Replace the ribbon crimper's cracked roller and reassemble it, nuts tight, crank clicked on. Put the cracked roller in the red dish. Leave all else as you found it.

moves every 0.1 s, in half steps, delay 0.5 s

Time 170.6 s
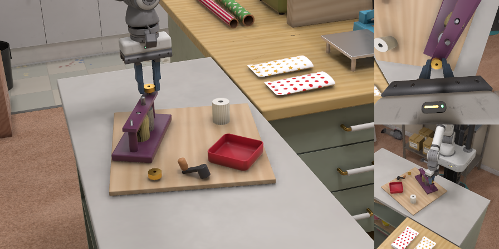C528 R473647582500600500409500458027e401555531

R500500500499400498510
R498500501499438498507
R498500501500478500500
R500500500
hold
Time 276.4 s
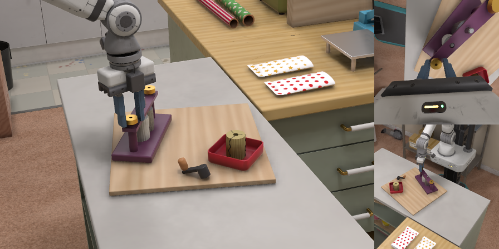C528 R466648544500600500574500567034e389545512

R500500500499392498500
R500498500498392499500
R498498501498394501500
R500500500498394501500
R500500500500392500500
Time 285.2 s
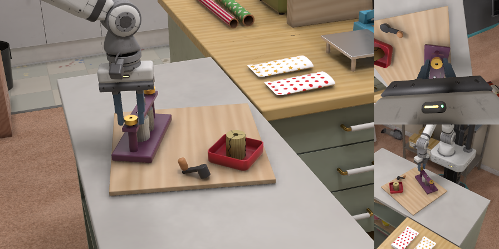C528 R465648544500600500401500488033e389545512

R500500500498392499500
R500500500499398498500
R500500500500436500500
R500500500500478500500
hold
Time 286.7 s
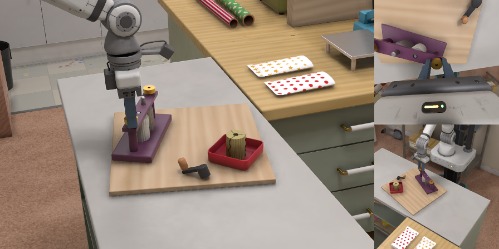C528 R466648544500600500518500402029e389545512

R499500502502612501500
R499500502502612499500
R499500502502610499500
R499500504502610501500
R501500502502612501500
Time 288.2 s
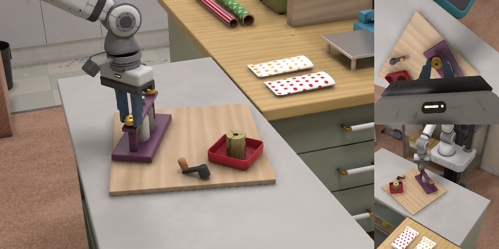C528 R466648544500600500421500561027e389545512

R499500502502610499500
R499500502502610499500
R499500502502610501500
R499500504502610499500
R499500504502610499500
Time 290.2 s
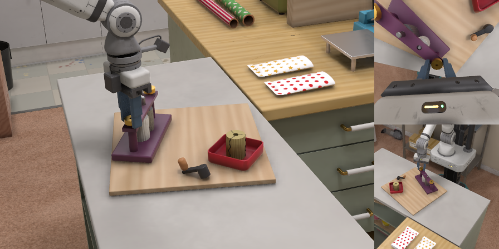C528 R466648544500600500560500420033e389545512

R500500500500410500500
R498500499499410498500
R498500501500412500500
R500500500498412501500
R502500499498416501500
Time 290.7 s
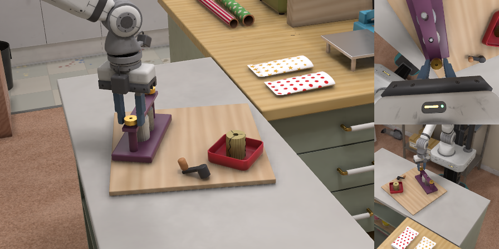C528 R466648544500600500597500478033e389545512

R500500500500448500500
R500498500500482500500
hold
R500500500500500500493
hold
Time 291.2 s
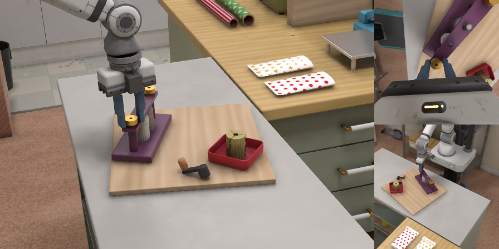C528 R466648544500600500582500558033e389545512

hold
hold
R501500502500500500493
hold
R501500502500506500493
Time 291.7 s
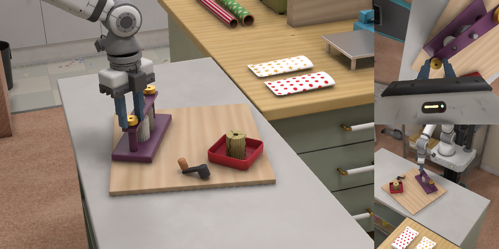C528 R466648544500600500572500570033e389545512

R501500502500536500500
R501500502502568499500
R502500501502582499500
R502500501502588499500
R500500500502590499500
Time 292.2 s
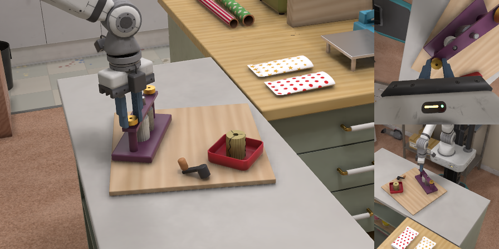C528 R465648544500600500572501569027e389545512

R500500500501584498500
R500500500500552500500
R500498500500520500500
hold
hold
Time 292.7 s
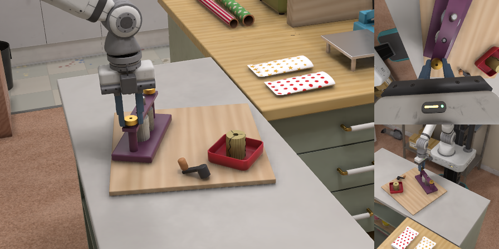C528 R465648544499600500599501512028e389545512

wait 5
R500498500500518500500
R500498500500534500500
R500498500500540500500
R500498500500538500500
R500498500500524500492
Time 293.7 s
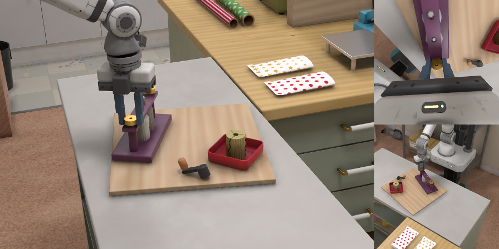C528 R465648544500600500598500480028e389545512

hold
hold
hold
hold
hold
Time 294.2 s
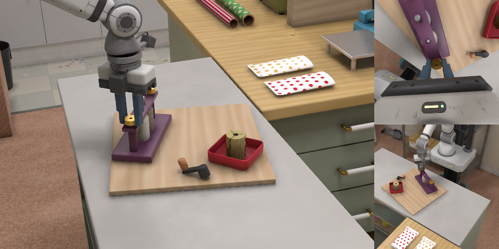C528 R466648544500600500590500456027e389545512

R499498498500504500514
hold
hold
hold
hold
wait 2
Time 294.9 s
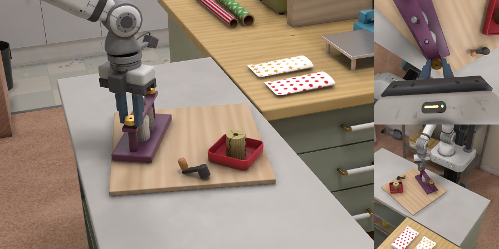C528 R466648544499600500588500452028e389545512

hold
R498502501
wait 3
R500496500499454498500
R500494500499414498500
R500484500500428500500
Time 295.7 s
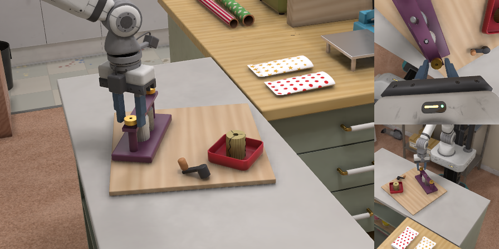C528 R466648544500600500587500451041e389545512

R502474499500460500495
R505474497498470499500
R511480493497468497500
R524488488497466495500
R532496479494468493500
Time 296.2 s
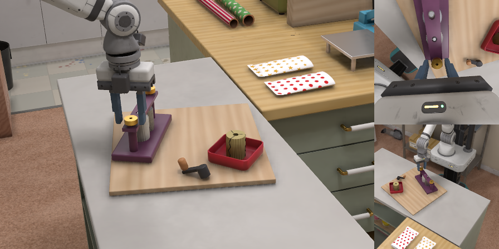C528 R465647544500600500599500487041e388545512

R539500475491468490500
R545500474491468488500
R546498471491468488500
R548498471491468488500
R548500471489468488500
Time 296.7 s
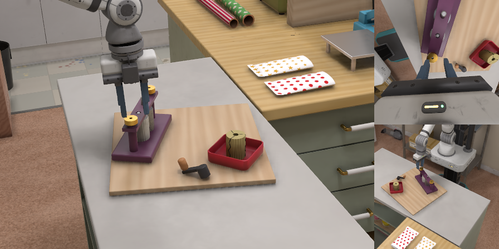C528 R469642542503600498598497519036e387544511

R548500471487470489500
R549500473487470491500
R547498473485468491500
R546498471485468490500
R546502471485470490500
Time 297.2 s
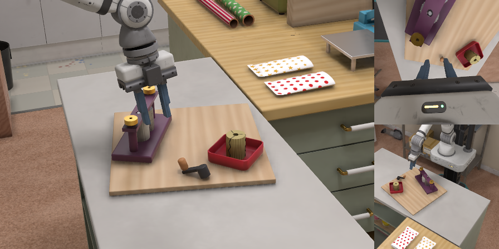C528 R481642534515599493587490548036e391546511

R544514472485470491500
R541532477484470494500
R532554481484472496500
R522566488487474497500
R511556493491484498500
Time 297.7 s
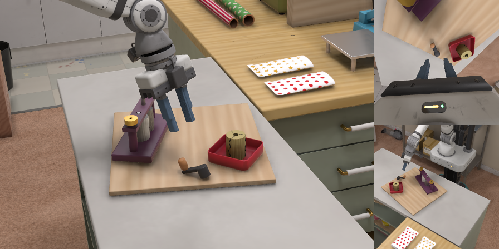C528 R495642526527595486568491573036e396547511

R503538497498494499500
R500518500500498500500
hold
hold
hold
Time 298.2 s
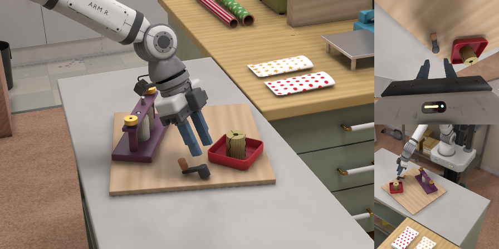C528 R503655521534592482546500589036e404551511

hold
R500518500
R498536501
R498544501500498500500
R499538502
R500524500
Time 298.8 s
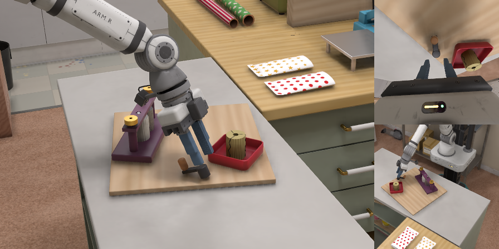C528 R503658521535592482545500589036e406553512

R500508500
hold
R500498500500500500464
hold
hold
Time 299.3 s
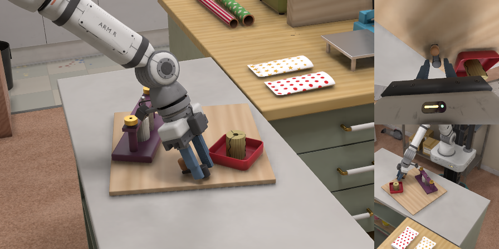C528 R503667521535592483544500590036e410555513

hold
hold
hold
hold
hold
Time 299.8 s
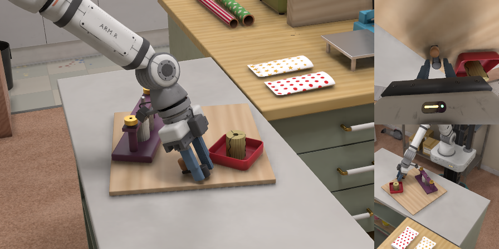C528 R503668521535592483544500590029e411556513

R497484503
R490466511501498502500
R477444529502496508500
R467430548503496512500
R458426559504494515500
R453430564505490517500
R451436567505488517500
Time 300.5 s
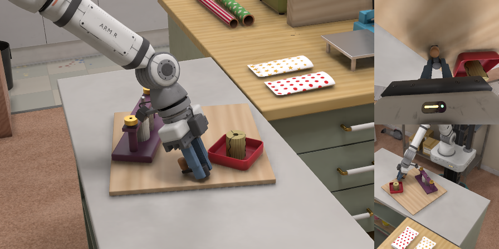C528 R503666521535592483544500590022e410555513

R450440569505488517500
R446458576507486519500
R443476581508484521500
R439492584508484521500
R441500584507486519500
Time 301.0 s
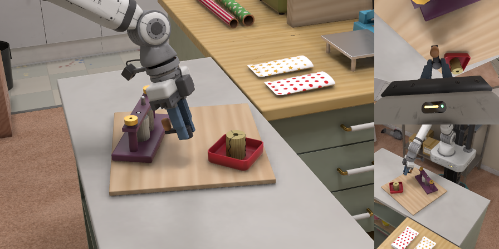C528 R494649534526596487539502592022e400550514

R449502573507490517500
R459504558506494515500
R476510533504496509500
R489516513503498503500
R498512501
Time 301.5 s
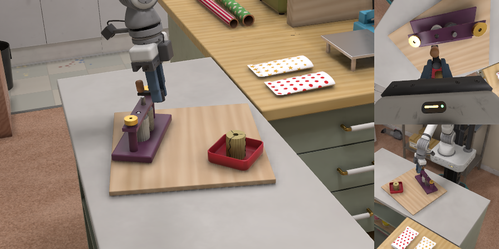C528 R481639553512599494527502596022e394548518

hold
R500500500
R500500500
hold
R500504500
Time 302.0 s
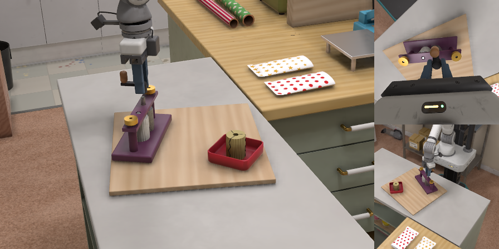C528 R470640568500600499520501598022e395549522

R500508500
R500512500
R500512500
R500512500
R500512500
hold
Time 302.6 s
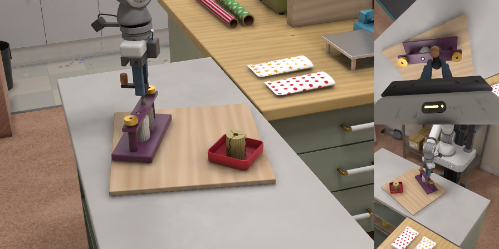C528 R470642568500600500520500598022e395549522

hold
hold
R500500500
hold
R500506500
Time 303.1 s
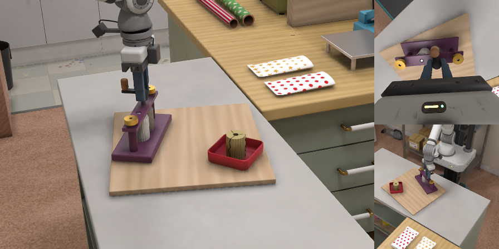C528 R470645568500600500520500598022e396550523

R500512500
R500520500
R500526500
R500534500
R500542500
hold
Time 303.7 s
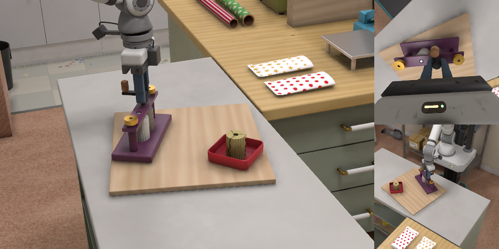C528 R470646568500600500520500598022e397550523

hold
R498528501
hold
R498526501
R498516501
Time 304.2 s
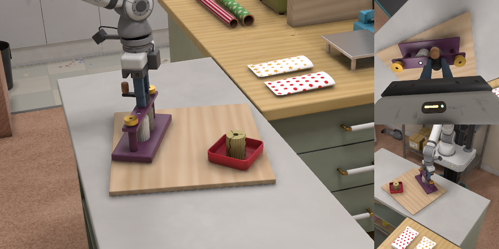C528 R470649568501600500520500598023e397551524

R498506501
R498498501
R498490501
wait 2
R500498500
R500500500500500500516
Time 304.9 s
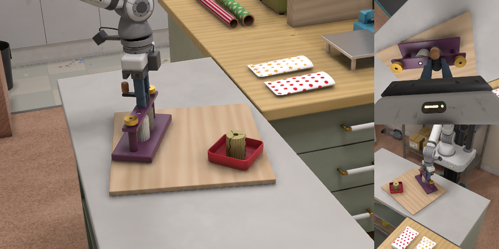C528 R470649568501600500520500598022e397551524

R500502500
hold
hold
hold
hold
R499488498
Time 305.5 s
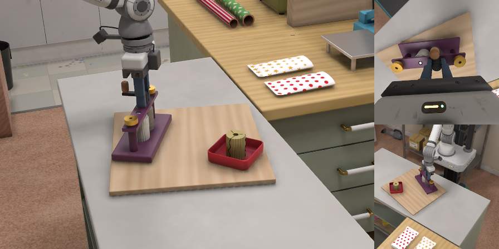C528 R470649568500600500520500598024e397551524

R499472498
R500454500
R498442501
R498438501
R498438499502500499500
R490442492505500495500
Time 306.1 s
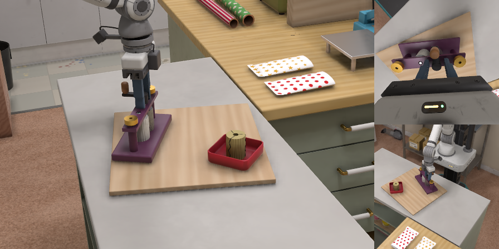C528 R470648568500600500520500598038e397551524

R480450487507500488500
R468470481511500480500
R463488477516500475500
R460496473516500473500
R460498475516500475500
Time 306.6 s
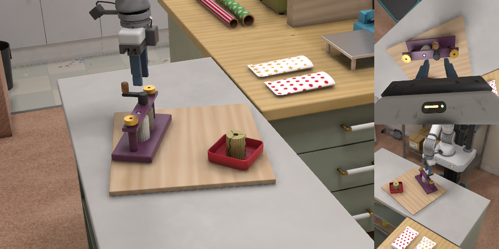C528 R470633568500600500520500598038e393548521

R471500485512500482500
R483500490507500488500
R493502496
hold
hold
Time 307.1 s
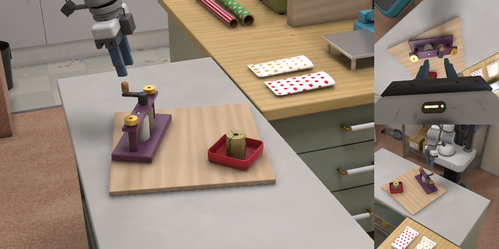C528 R462626563519597512518485597038e374541509

hold
hold
hold
hold
hold
